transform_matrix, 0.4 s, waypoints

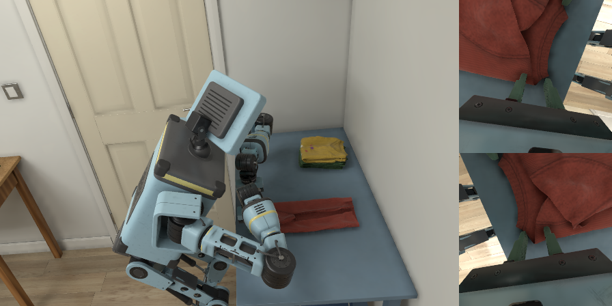R 310 -72 20, 6 12 -99, 100 -2 6, 34. L 305 68 21, 5 -13 -99, -100 2 -6, 36. Base. Camera 331 -1161 1157, -6 82 -57, 99 0 -11
right matrix: 0.008 0.998 0.065 0.310 0.992 -0.016 0.124 -0.072 0.125 0.063 -0.990 0.020; gripper: 0.034
left matrix: -0.024 -0.998 0.053 0.305 -0.991 0.017 -0.132 0.068 0.131 -0.056 -0.990 0.021; gripper: 0.036
base: 0.000 0.000 0.000

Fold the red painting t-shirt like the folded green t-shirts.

right matrix: 0.008 0.998 0.064 0.310 0.992 -0.016 0.124 -0.072 0.124 0.062 -0.990 0.017
left matrix: -0.024 -0.998 0.053 0.305 -0.991 0.017 -0.132 0.067 0.131 -0.056 -0.990 0.019
